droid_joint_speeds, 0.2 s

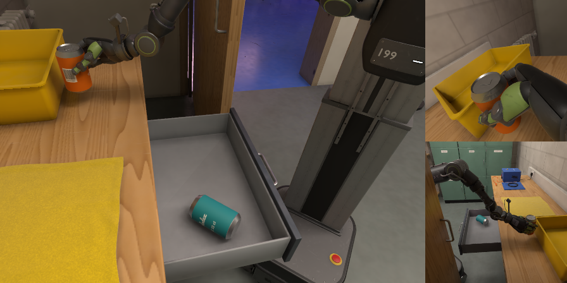R joints 136 54 -38 79 0 34 72, 395 -708 943, 84 -34 -43, -38 -93 0, 62, tips 16 6 114, 25 86 113, 6 83 114, -11 83 111, -28 82 97. Torso joints 791. Camera 790 -69 1284, -66 -35 -66, -52 85 7

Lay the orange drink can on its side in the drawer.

[0.27, -0.47, -0.37, 0.63, 0.17, -0.10, -0.10, 0.43, 0.000, 0.000, 0.000, 0.000, 0.000, 0.000, 0.000, 0.000, 0.000, 0.000, 0.000, 0.000, 0.000, 0.000, 0.000, 0.000]
